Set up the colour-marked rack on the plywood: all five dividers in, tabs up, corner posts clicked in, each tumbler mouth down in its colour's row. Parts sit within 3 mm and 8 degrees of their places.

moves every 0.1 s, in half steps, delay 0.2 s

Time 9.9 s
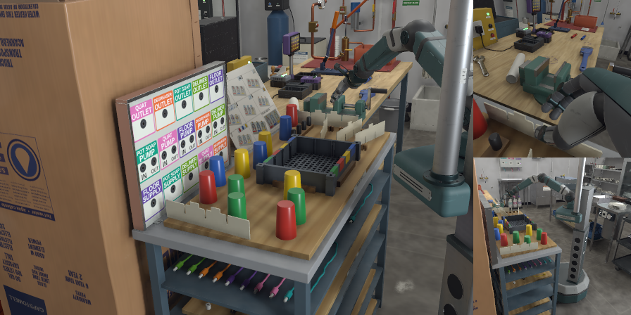C521 R598630739446580527541497591020t515529624i524564626m506564625e636553620

hold
hold
hold
hold
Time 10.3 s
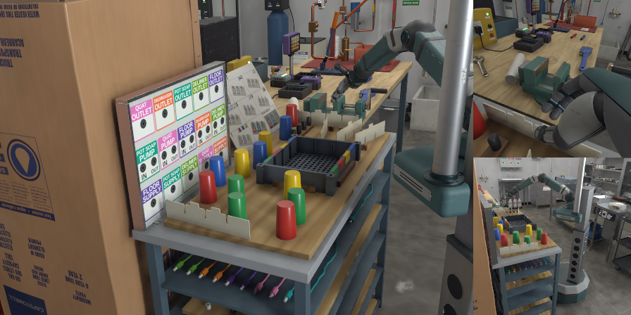C521 R599630739446580527542497591020t515529624i524564626m506564625e636553620

R497510514501502503500 B500500500
R497522528500506506500
R495534540501508509500
R494538544501508511500
R495536534501506509500
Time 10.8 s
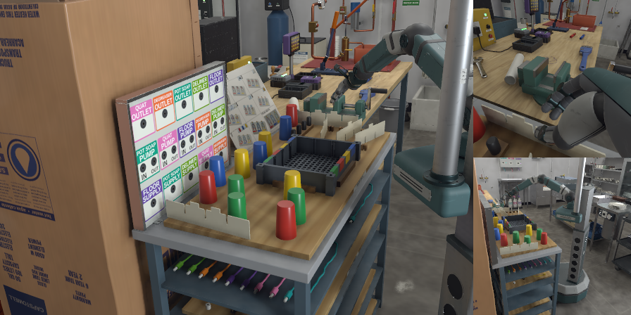C521 R598633743444578528544499590020t515529624i524564626m506564625e636561623

R498532518
R502518507501502503500
hold
hold
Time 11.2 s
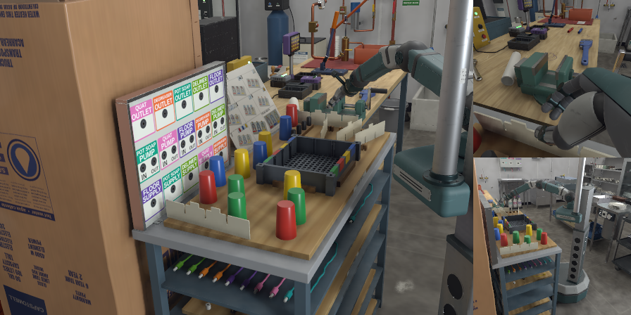C521 R597640749442575531547500588020t515529624i524564626m506564625e635571626

R500500500
R500502500
R500514500
R500528500
